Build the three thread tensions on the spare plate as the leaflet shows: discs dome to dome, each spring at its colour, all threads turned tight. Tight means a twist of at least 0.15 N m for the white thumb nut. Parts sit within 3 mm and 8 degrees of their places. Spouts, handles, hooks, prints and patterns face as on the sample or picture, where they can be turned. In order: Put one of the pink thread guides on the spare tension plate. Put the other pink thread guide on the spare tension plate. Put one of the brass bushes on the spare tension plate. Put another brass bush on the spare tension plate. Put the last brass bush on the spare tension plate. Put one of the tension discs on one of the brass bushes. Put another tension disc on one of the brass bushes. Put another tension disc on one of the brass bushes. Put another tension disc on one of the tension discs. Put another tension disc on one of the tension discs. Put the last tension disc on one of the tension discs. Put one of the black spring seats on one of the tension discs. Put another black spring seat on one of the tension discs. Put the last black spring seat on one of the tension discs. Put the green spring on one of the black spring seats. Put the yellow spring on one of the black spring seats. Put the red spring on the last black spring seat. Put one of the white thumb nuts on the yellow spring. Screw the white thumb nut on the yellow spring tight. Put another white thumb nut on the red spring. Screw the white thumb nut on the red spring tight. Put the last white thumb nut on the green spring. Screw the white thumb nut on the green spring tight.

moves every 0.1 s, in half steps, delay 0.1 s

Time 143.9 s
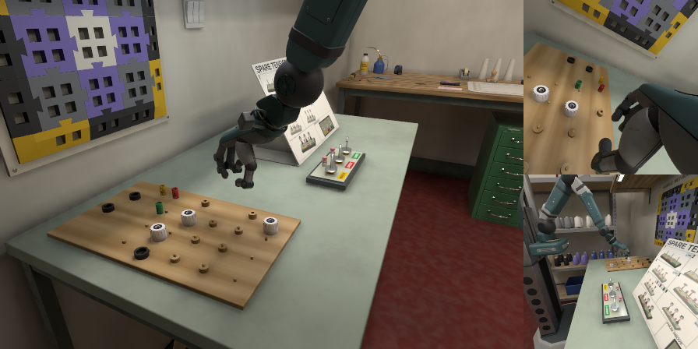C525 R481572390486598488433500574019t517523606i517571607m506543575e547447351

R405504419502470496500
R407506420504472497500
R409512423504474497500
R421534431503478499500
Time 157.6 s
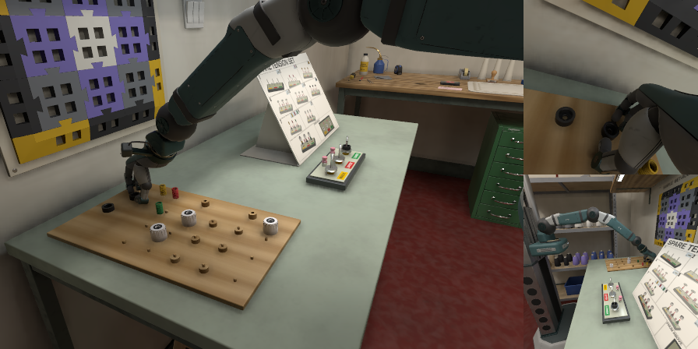C525 R428593416479596483438500579017t517524606i517569607m507544574e523496365

hold
Rt500503500i500495500
hold
Rt500503500i500495500
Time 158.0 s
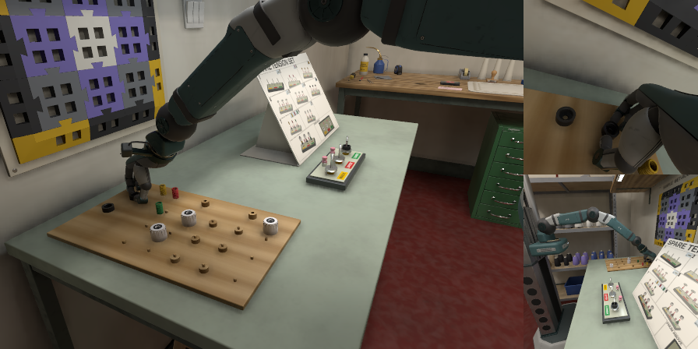C525 R428593416479596483438500579011t517527606i518563608m507544574e523496365

Rt500499500i500499500
Rt500502499i501498498m500500497
hold
Rt500504499i500497499m500500497
Rm500500497
Rm500500497
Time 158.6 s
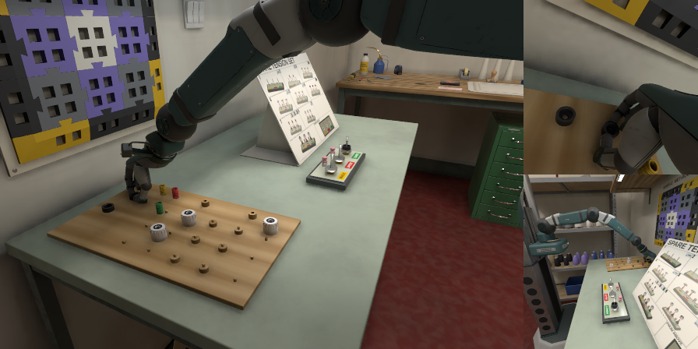C525 R428593416479596483438500579009t518529606i518563608m507544571e523496365

Rm500500497
R500500500
R500488500m500500497
R502468501t500501499m500500497
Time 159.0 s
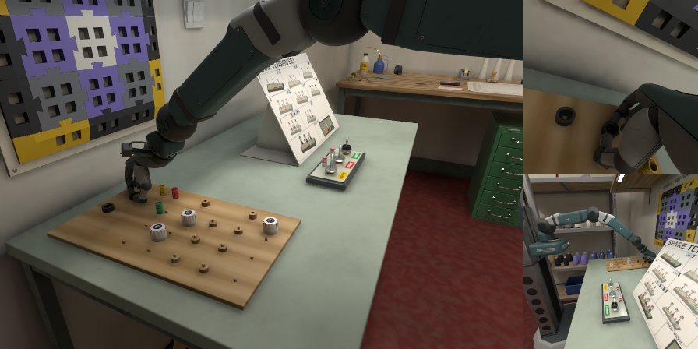C525 R428592416479596483438500579009t518529606i518564608m507544567e523495365

R505434503t499500500m500500498
R515414506500502500500m500500501
R543418513500506500500
R572440522498510499500i501497499m500500502
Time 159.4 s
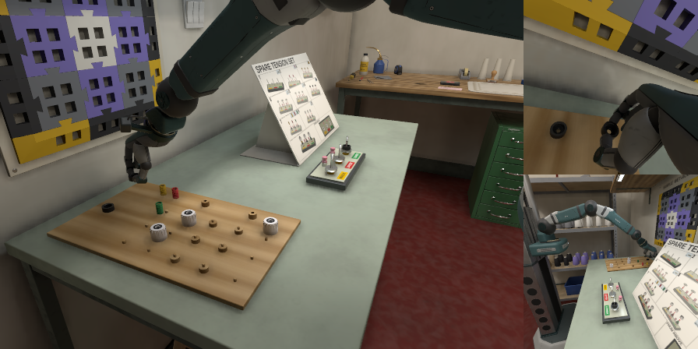C525 R432577417478596484440499580010t517529607i518563608m507544567e527482364

R595466530498512499500
R603488531500514500500
R607500533500516500500t500501499
R609502534498516499500i500496498
